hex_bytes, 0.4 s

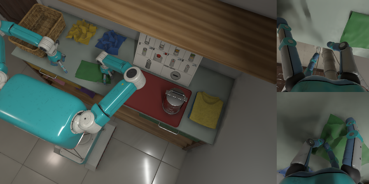R -215 1308 615, 0 100 1, -96 0 28, 0, tips 0 -4 122, 76 0 122, 0 8 122, -77 0 122. L -529 1223 658, 0 100 -1, 81 0 59, 35, tips 0 24 123, 95 0 109, 0 -24 123, -95 0 109. Base. Camera 1330, 0 94 34, 100 0 0

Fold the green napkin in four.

80288274D800800800FFF800800800800800800800800800800800800800800800800800800B90800800800800800800800800800800800800800800800
